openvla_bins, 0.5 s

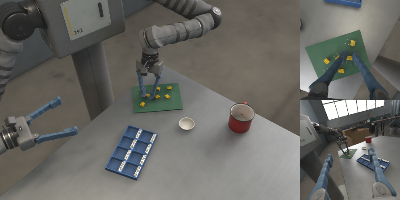R -273 51 1018, 85 -37 38, 52 67 -53, 124. L -10 -20 1307, -6 84 54, -92 -26 30, 16. Camera 978, -5 -67 -74

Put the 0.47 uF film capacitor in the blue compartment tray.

128 128 128 128 128 128 255 125 121 111 124 120 121 18
